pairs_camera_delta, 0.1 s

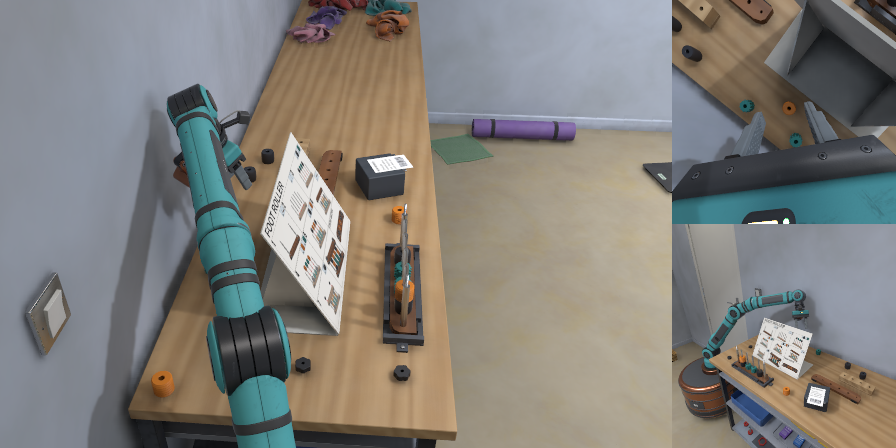R -228 -105 1440, 29 57 77, 72 40 -57, 56. Base. Camera 1824, 0 -81 -58

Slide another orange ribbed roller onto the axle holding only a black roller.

position x=+0 y=+59 z=+41 rotation rx=+0.1 ry=-0.2 rz=+0.3
